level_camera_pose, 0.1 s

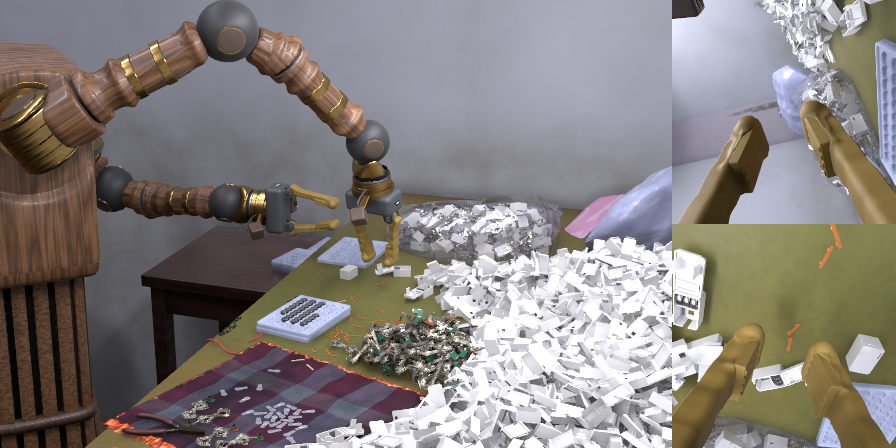R 66 651 1802, 10 98 15, -83 0 56, 28. L -19 625 1952, 93 0 -36, 0 100 0, 24. Camera 714, 0 31 95, 100 1 0
R516663700510598515417500556028 L495656738593500464500600500024

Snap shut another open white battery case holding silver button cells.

R528663690510599514418500558028
